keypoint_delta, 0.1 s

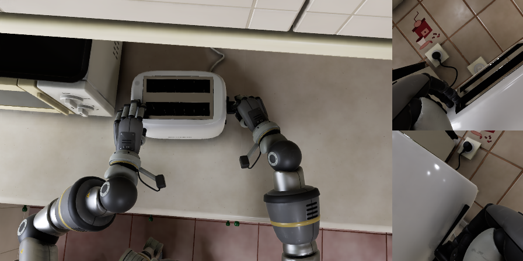R 94 912 220, -31 89 34, -32 -43 84, 0, tips 18 37 67, 14 42 105, 5 37 62, -8 34 56, -18 33 50. L -127 840 175, 10 85 52, 0 52 -85, 50, tips 12 -11 105, 18 -71 105, 3 -75 105, -11 -67 102, -23 -68 92. Camera 1001, 0 98 17, 100 0 0

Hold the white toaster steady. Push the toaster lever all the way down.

R505477497501501499501501499t500500500i500495499m500500500r500500501l500500500 L502495500501503493502500502t500501500i500500500m500499500r500499500l500499500
